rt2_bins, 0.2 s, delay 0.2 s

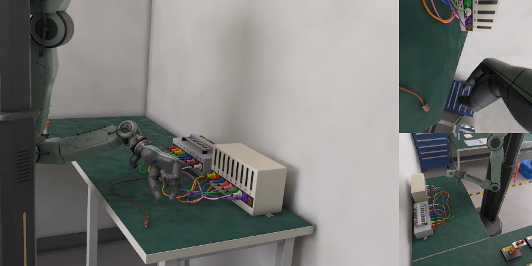R 169 -420 96, -63 -54 -56, 62 -78 5, 8, tips 19 37 149, 21 76 151, 8 52 90, -13 48 80. Base. Camera -918 -1265 663, 80 54 -26, 58 -81 8

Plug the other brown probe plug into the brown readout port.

0 119 137 115 126 129 101 238 128 128 128 128 128 128 128 128 128 128 128 128 128 128 128
